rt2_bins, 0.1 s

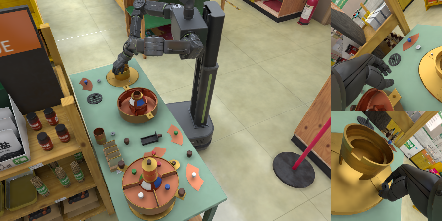R 481 -140 30, 1 -1 -100, 98 18 1, 11, tips 13 23 105, 13 55 106, 5 38 58, -8 34 52, -18 35 47. L 506 119 174, 0 0 -100, -98 -20 0, 16, tips 13 -25 105, 20 -54 105, 5 -53 105, -9 -34 56, -18 -33 50. Base. Camera 453 1388 1170, -13 -66 -74, -98 18 1

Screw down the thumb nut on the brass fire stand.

0 128 128 128 128 128 128 203 128 126 128 128 129 128 128 128 128 128 128 128 128 128 128 128 128 128 128 128 128 204 128 128 128 128 128 128 128 128 128 128 128 128 128 128 128 128 128 128
